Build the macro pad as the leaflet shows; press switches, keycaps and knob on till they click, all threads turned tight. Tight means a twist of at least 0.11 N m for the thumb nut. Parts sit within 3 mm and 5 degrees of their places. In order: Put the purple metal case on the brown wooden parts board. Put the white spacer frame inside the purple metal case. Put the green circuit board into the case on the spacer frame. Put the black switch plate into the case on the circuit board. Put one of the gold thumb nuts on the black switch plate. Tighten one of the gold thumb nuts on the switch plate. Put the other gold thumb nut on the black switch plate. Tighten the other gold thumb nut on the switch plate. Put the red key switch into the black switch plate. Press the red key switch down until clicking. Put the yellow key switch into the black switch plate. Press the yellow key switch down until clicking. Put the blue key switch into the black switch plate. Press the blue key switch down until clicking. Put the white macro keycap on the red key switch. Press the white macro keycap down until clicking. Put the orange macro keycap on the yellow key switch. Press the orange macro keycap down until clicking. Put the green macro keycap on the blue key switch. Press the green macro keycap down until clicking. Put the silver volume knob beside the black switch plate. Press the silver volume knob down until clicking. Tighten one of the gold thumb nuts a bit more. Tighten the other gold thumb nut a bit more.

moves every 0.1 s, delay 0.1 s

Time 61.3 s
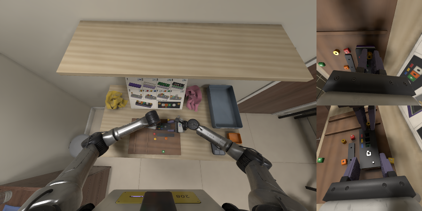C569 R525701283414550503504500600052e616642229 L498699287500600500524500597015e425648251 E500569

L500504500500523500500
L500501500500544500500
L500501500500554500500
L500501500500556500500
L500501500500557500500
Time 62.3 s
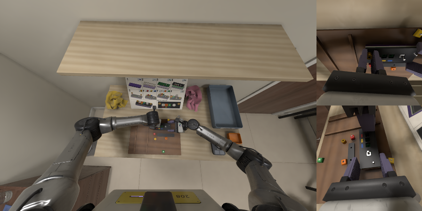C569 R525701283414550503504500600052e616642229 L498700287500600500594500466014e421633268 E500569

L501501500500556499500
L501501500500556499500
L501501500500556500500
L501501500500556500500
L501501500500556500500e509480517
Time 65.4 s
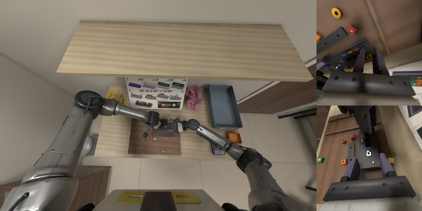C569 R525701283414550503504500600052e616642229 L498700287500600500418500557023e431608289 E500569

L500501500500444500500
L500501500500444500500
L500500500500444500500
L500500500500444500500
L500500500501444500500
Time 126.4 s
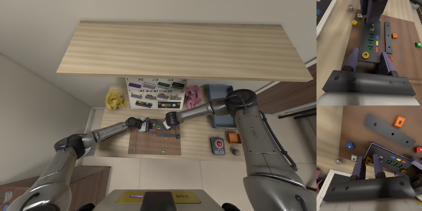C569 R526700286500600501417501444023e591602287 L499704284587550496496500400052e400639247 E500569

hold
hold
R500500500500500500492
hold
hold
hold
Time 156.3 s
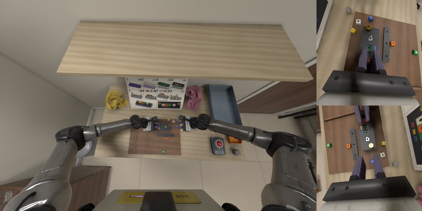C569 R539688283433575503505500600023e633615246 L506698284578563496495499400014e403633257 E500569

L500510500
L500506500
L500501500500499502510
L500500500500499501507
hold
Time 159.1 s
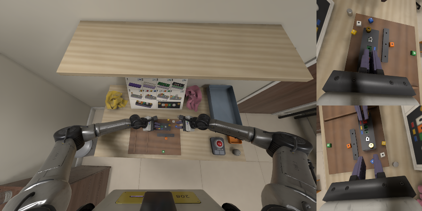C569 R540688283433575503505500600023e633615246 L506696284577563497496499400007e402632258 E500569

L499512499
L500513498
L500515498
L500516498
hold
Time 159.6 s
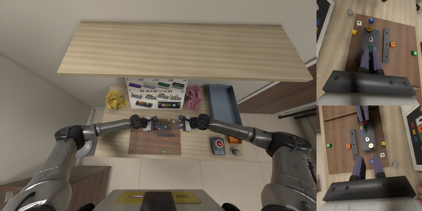C569 R539688283433575503505500600023e633616246 L506697285578562496496499400008e403632258 E500569

hold
R495500504500502500515 L500510498
R488501511500506500500 L500503498
R477503519500511500500 L500497499
R471505525500514499500 L500491499
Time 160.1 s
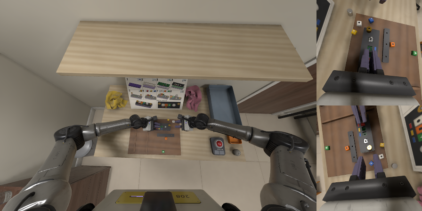C569 R537689285434575506509500600023e631617247 L506697284578563496496499400007e402632258 E500569

R468508527500515499500e472524510 L499485500
R470511526500514499500e471524507 L495483501501500501500
R481515517500510499500e477519503 L484487501501500502500
R492516507 L471491500500500504500
R499511501 L459495500500500506500
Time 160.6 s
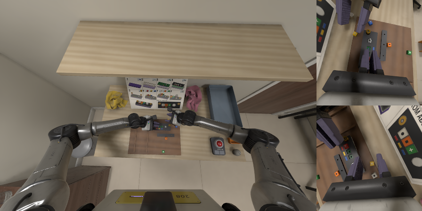C569 R523693298438576521532500595038e618629251 L503690284576565497496500400007e398628259 E500569

L454495501500501506500
L455496502500501506500
L461497502500500505500
L472498501500500504500
L481499501500500503500
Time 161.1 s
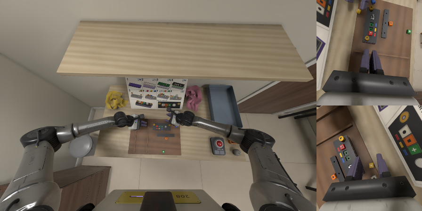C569 R522696298438576521533500595038e617630251 L481688285569572497496500400007e383618254 E500569

L491500501
hold
R500501500
hold
R500501500500501500494
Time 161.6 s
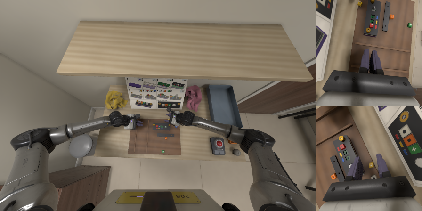C569 R522696298438576521533500595038e617630251 L476687286567574497496500400007e381616252 E500569

R500506500
R500512500500500500500
R500515500500499500494
R500514500
R500511500500500500497
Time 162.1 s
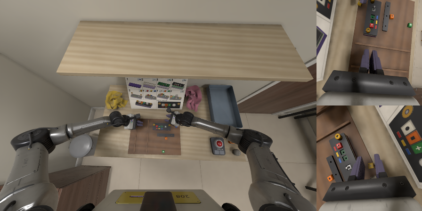C569 R522700298438576521533500595027e615631251 L476688286567574497496500400007e381616252 E500569

R500509500
hold
hold
hold
R500500500500500500494
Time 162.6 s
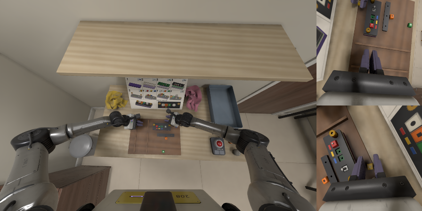C569 R522704298438576521533500595024e614633251 L476688286567574497496500400007e381616252 E500569

hold
R500500500500500500494
hold
R500500500500500500495
hold
R500496500500500500495
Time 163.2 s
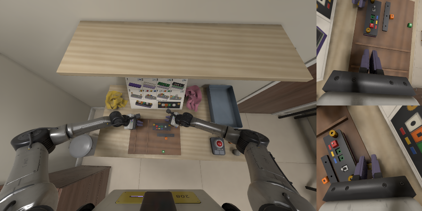C569 R522704298438576521533500595015e614633251 L476688286567574497496500400007e381616252 E500569

R500489500
R499481500500499500504
R498474498 L500500500
R489475492500495500500
R477484481500490500500
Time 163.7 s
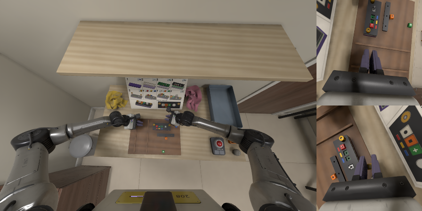C569 R521695298438576521531500595015e616630251 L476688286567574497496500400007e381616252 E500569

R468494475500486500500
R466501473500485500500e481503514
R471504478500487500500
R480504484500491500500 L500500500
R488503490499494500500
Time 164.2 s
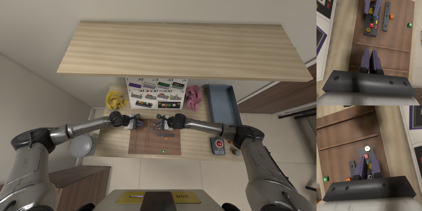C569 R506694286435576506508500600015e609631257 L476688286567574497496500400007e381616252 E500569

hold
hold
hold
hold
hold
R500505500500500500490
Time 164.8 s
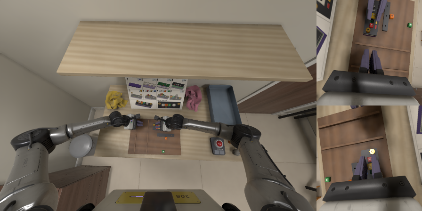C569 R504694284435576503505500600015e607632258 L475688285567574497496500400007e381616252 E500569

R500510500500500499500
R499510499
R500508500
R500508500
R500509500
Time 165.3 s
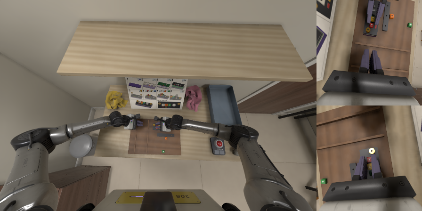C569 R504698284436576503505500600015e606633257 L475688285567574497496500400007e381616252 E500569

R500510500
R500512500
hold
hold
R500506500
R500502500500500499510
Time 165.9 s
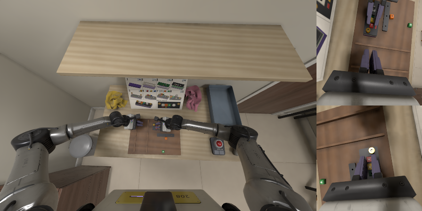C569 R504699284435576502505501600015e605634257 L476688285567574497496500400007e381616252 E500569

R500501500500500499507
hold
hold
hold
R500501500
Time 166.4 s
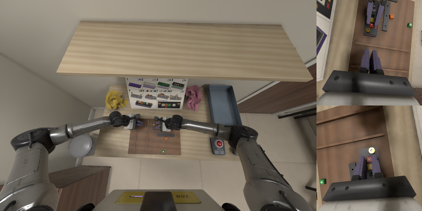C569 R504699284436576502505501600020e605634257 L476688285567574497496500400007e381616252 E500569

R500500500
R500497500
R500494500
R500492501
R501492501
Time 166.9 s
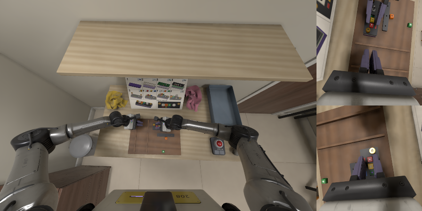C569 R504698284436577502504501600022e606633257 L476688285567574497496500400007e381616252 E500569

R500495500
hold
hold
R500500500500500500487
hold
hold
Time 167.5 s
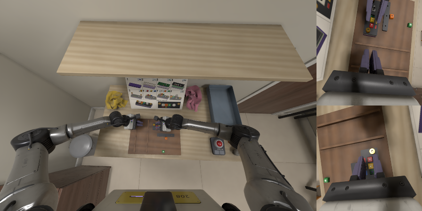C569 R504696284436577503505501600022e606633257 L476688285567574497496500400007e381616252 E500569

hold
hold
hold
hold
R500503500
R500506500
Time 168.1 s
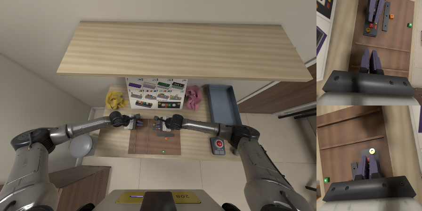C569 R504696284436577503505501600007e606633257 L476688285567574497496500400007e381616252 E500569

R500507499
R501509499
R501512499
R501515499
R501517498
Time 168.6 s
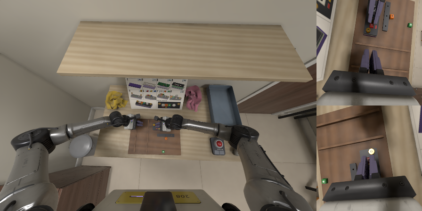C569 R504697285435576503505500600007e606633257 L476688286567574497496500400007e381616252 E500569

R501518498
hold
hold
R500510498
R500504498
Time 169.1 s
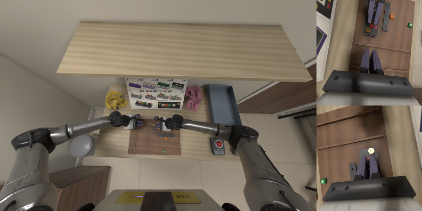C569 R504698285435576502504500600007e606634257 L476688286567574497496500400007e381616252 E500569

R500498498e501497504
R501491498e503495504
R501484499
R504483499 L501500500500500500531
R518487497 L508500500500498501500
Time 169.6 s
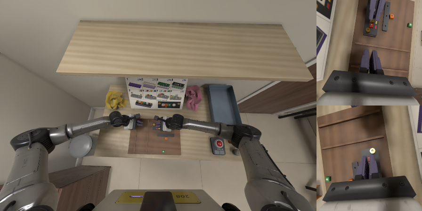C569 R504693284436577503505501600007e607632258 L476687285567574497496500400007e380616252 E500569

R533493493 L517501500500496501500e509505507
R546497490500499501500 L530502500500493501500
R551498489 L540502501500490502500
R552497489500500501500 L547503501499488503500
R552498488e536473481 L551503501499487504500
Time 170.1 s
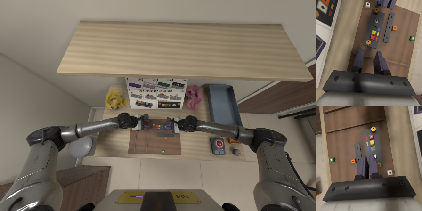C569 R525690280435576502504500600007e623624252 L489688286565576505508499400034e387622255 E500569

R552499488e533471481 L553503501499486504500
R552498489500500501500e531471479 L553503501499485503500
R551498488 L553503501499486503500
R550498488 L553503500499486504500
R546498490501499501500 L552502500499486504500
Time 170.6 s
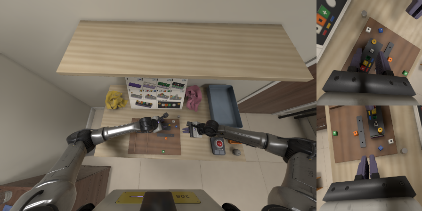C569 R553688273434575503504500600007e641609240 L518690286557580518533498405038e411640255 E500569

R541498491 L551503500500486503500
R531499493 L546506500500488503500e553513496
R521500495 L539509500500490503500
R510500498 L524513501500494502500
L510515500500497501500
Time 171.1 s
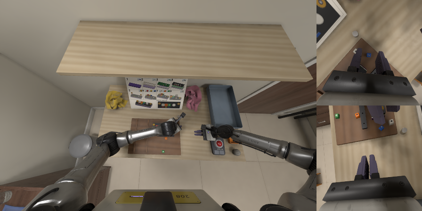C569 R570688269433574503504500600007e648600229 L542693286547584529553500415038e440650252 E500569

L501510500
L499504500
R500500501
hold
L500501500500500500494
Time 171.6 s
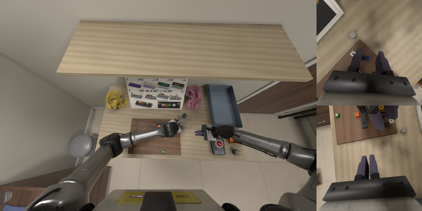C569 R570688269433574503504500600007e649600228 L544696286546584530554500416038e444651250 E500569

L499506501500499500500e499497506
L499512501500498500500e499493511
L499514501500498500494e500492513
L500514500e501493511
L500512500e501495508
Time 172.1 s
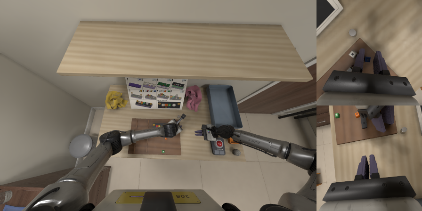C569 R570688269433574503503499600007e649600228 L543702286545584531556500417026e444649254 E500569

L500508500500500500494e501497505
L500504500
L500501500500500500494
hold
L500500500499500500495
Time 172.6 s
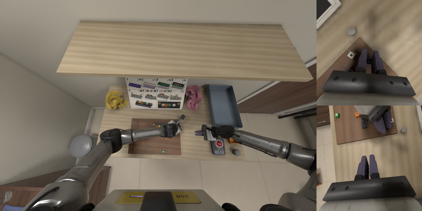C569 R570688269433574503504500600007e649600228 L543704286545584531556500417015e444647256 E500569

hold
L500499500500500500495
L500493500500500500504
L500487500
L499479500500501500500
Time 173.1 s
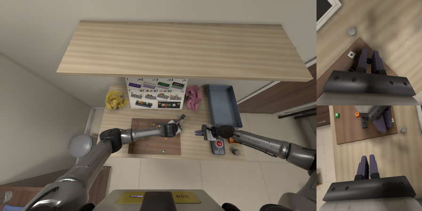C569 R570688269433575503504500600007e649600228 L543702286545584530556500417015e444647257 E500569

L496474500500503500500
L489475499500507500500
L482481498500512500500
L475490498500517500500
L472497498500519500500
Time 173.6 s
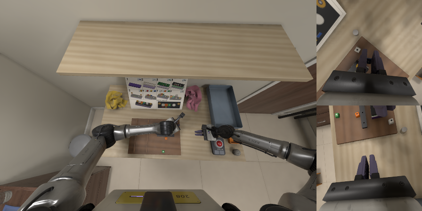C569 R570688269433574503504500600007e649600228 L538691285549584524544500410015e436643262 E500569

L468500497500522500500e465474519
L465500496500524500500
L466501497499523500500
L472504498499519500500
L482508498500513500500
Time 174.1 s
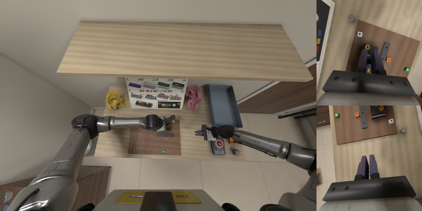C569 R570688269433574503504499600007e649600228 L520691284554584503505500400015e419629271 E500569

L490511499500507500500
L496508499
hold
hold
hold
L500504500500500500490
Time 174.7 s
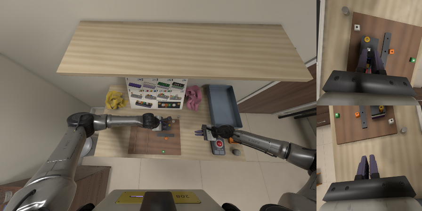C569 R570688269433574503504500600007e649600228 L516694284555584498496500400015e416626273 E500569

L500508500
L500509500
L500508500500500499500
L500507500
L500506500
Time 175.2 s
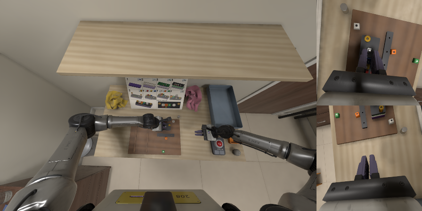C569 R570688269433575503504500600007e649600228 L516698284555583498496500400014e417627272 E500569

L500506500
L500508500
L500510500
L500511500
L500511500
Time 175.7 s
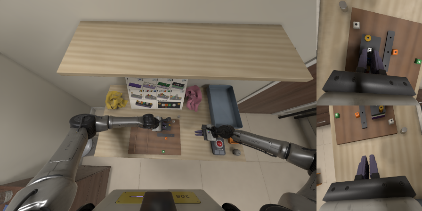C569 R570688269433574503503500600007e649600228 L516700284556583498496500400014e417628271 E500569

L500510500
L500506500
L500501500501500501510
L500500500501500500507
hold
L500500500500500500500
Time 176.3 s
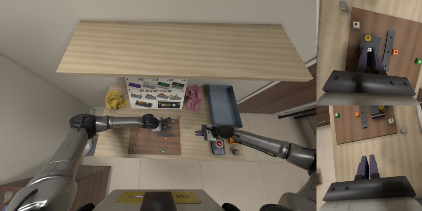C569 R570688269433575503504500600007e649600228 L516699284555583498496501400014e417628271 E500569

hold
hold
hold
L500497500e500496504
L500493500
L501491500
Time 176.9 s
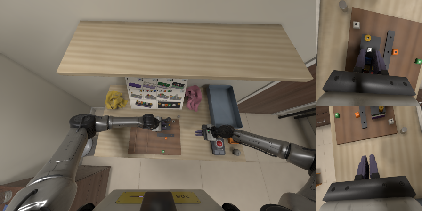C569 R570688269433575503504500600007e649600228 L516699284555583498496500400021e417628272 E500569

L501492500
L500495500
hold
hold
L500500500500500500487
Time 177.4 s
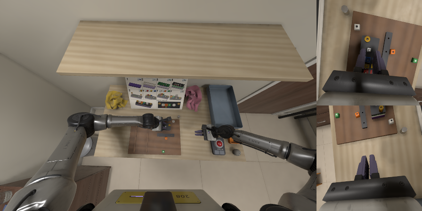C569 R570688269433574503504500600007e649600228 L516696284555583498496501400021e416626273 E500569

hold
hold
hold
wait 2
L500501500
L500503500
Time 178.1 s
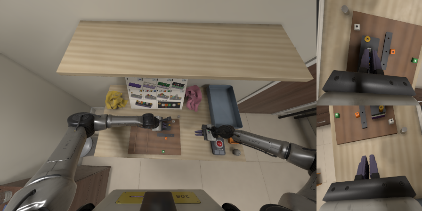C569 R570688269433575503504500600007e649600228 L516696284555583498496501400007e416626273 E500569

L501506500
L501507500
L500508500
L499511500
L499514500
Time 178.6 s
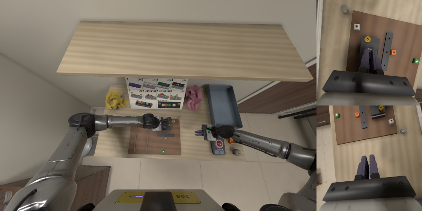C569 R570688269433574503503500600007e649600228 L517697284556583498496501400007e417627272 E500569

L499516499
L500515500
L500516500
hold
hold
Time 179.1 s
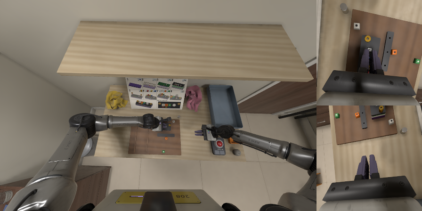C569 R570688269433574503503500600007e649600228 L516698284556583498496500400007e417627272 E500569

R495500504500500500531 L500509499
R487501509500499500500 L500503499
R475502515500498500500 L500497500
R467502520500497500500 L500490500
R460503526500497499500 L499484501
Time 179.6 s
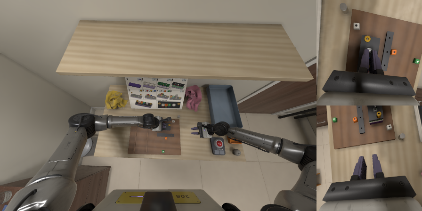C569 R563688274433574501502500600024e646603233 L516697284555584498496500400007e416627272 E500569

R456504529500497499500e472518538 L496483502
R454504529500496499500 L483487506500500498500
R456505528500496499500 L469491510500500496500e472482499
R459508526500497500500 L458495514500500496500
R466510522500497500500 L454496516499500495500
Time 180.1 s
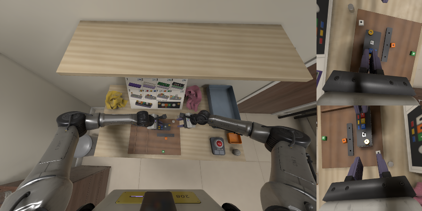C569 R540691289434575496495500600038e631613252 L507690287558582498496501400007e409622272 E500569

R480514514 L453496516499500495500
R492516506 L453496516500500495500
R498511501 L457497514500500495500
L462498512499501496500
L472498510499501497500
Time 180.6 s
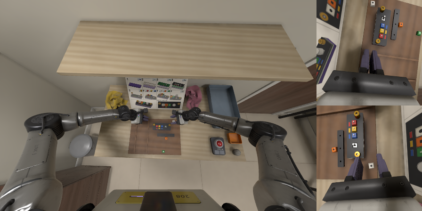C569 R532697294434575495493500600038e621620258 L483688295565576498496500400007e391611267 E500569

L481498507500500498500
R501501499 L491499503
hold
hold
hold
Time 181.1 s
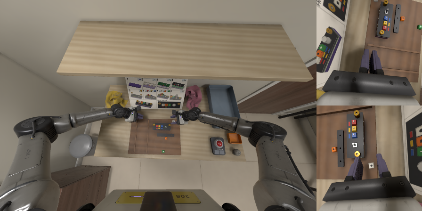C569 R532697294435575495493500600038e621620258 L476687298567575497496500400007e385610263 E500569

R500506500500499500493
R500512500
R500515500
R500514500
R500511500500500500495 L500500500500500499500
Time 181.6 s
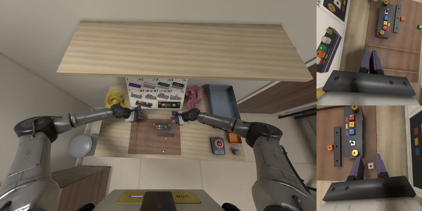C569 R532702294435575495492500600031e619622258 L476687298567575497496500400007e386610263 E500569

R500508500
R500505500
hold
hold
R500500500500500500493
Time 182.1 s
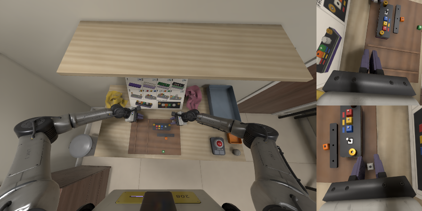C569 R532705294435575495492500600026e617624257 L476687298567574497496500400007e385610263 E500569

hold
R500500500500500500493
hold
R500499500
R500492500
